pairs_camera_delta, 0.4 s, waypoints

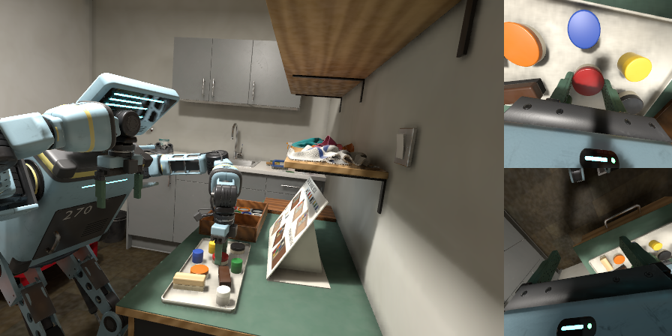R -365 84 762, -9 98 15, 39 -10 92, 110. L -103 293 911, -9 98 16, 18 -14 97, 53. Base. Camera 1259, 9 -98 -15

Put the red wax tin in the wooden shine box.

L: position x=+5 y=-59 z=-5 rotation rx=+0.0 ry=+0.0 rz=-0.1 grip=-5
